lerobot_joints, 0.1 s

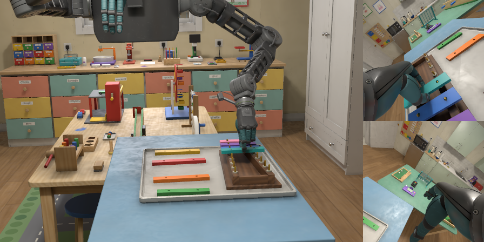R joints 90 20 -71 86 56 -91 60, 625 -28 498, 0 0 -100, 100 0 0, 96, tips 15 -12 123, 21 106 124, 4 106 125, -13 107 122. L joints -22 59 -15 116 18 -42 46, 403 355 77, 1 -1 -100, -100 1 -1, 11, tips 15 -29 124, 15 -66 125, 6 -44 63, -10 -42 56. Torso joints 455. Camera 1924 67 555, -97 5 -24, 6 100 -2
{"right_j1.pos": 90.3, "right_j2.pos": 20.2, "right_j3.pos": -71.3, "right_j4.pos": 85.9, "right_j5.pos": 55.7, "right_j6.pos": -91.2, "right_j7.pos": 59.5, "right_grip.pos": 100, "right_thumb_x.pos": 14.9, "right_thumb_y.pos": -12.0, "right_thumb_z.pos": 123.1, "right_index_x.pos": 21.1, "right_index_y.pos": 105.6, "right_index_z.pos": 124.2, "right_middle_x.pos": 3.9, "right_middle_y.pos": 106.3, "right_middle_z.pos": 125.3, "right_ring_x.pos": -12.6, "right_ring_y.pos": 106.7, "right_ring_z.pos": 121.6, "left_j1.pos": -21.9, "left_j2.pos": 59.4, "left_j3.pos": -14.8, "left_j4.pos": 115.7, "left_j5.pos": 18.3, "left_j6.pos": -41.6, "left_j7.pos": 46.4, "left_grip.pos": 11, "left_thumb_x.pos": 15.2, "left_thumb_y.pos": -29.4, "left_thumb_z.pos": 124.1, "left_index_x.pos": 15.4, "left_index_y.pos": -65.5, "left_index_z.pos": 124.9, "left_middle_x.pos": 6.3, "left_middle_y.pos": -44.4, "left_middle_z.pos": 63.3, "left_ring_x.pos": -10.0, "left_ring_y.pos": -42.5, "left_ring_z.pos": 56.0, "t1.pos": 455.3}

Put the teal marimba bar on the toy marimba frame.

{"right_j1.pos": 90.3, "right_j2.pos": 20.2, "right_j3.pos": -71.3, "right_j4.pos": 85.9, "right_j5.pos": 55.7, "right_j6.pos": -91.2, "right_j7.pos": 59.5, "right_grip.pos": 100, "right_thumb_x.pos": 14.9, "right_thumb_y.pos": -12.0, "right_thumb_z.pos": 123.1, "right_index_x.pos": 21.1, "right_index_y.pos": 105.6, "right_index_z.pos": 124.3, "right_middle_x.pos": 3.9, "right_middle_y.pos": 106.3, "right_middle_z.pos": 125.3, "right_ring_x.pos": -12.6, "right_ring_y.pos": 106.7, "right_ring_z.pos": 121.6, "left_j1.pos": -21.6, "left_j2.pos": 58.7, "left_j3.pos": -15.4, "left_j4.pos": 114.7, "left_j5.pos": 17.8, "left_j6.pos": -41.0, "left_j7.pos": 46.1, "left_grip.pos": 0, "left_thumb_x.pos": 16.2, "left_thumb_y.pos": -40.5, "left_thumb_z.pos": 121.2, "left_index_x.pos": 16.8, "left_index_y.pos": -55.1, "left_index_z.pos": 122.2, "left_middle_x.pos": 6.3, "left_middle_y.pos": -44.4, "left_middle_z.pos": 63.3, "left_ring_x.pos": -9.9, "left_ring_y.pos": -42.5, "left_ring_z.pos": 55.9, "t1.pos": 455.3}
